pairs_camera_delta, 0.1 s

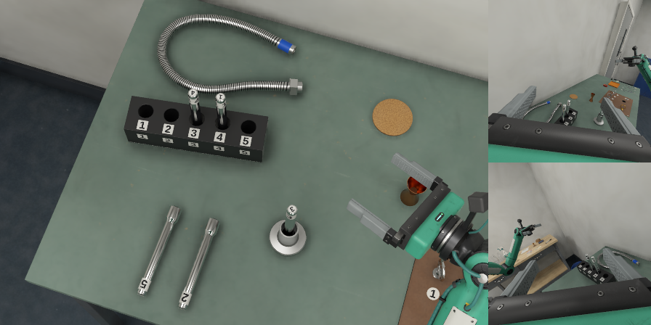R 207 33 1260, -75 -58 31, 65 -59 48, 110. L -429 -145 1330, 95 -27 17, 31 90 -31, 110. Camera 1675, -1 -35 -94

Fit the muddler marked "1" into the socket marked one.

R: position x=-4 y=-1 z=+4 rotation rx=+0.4 ry=+0.4 rz=+0.4 | L: position x=+0 y=+0 z=-1 rotation rx=+0.1 ry=+0.0 rz=+0.0
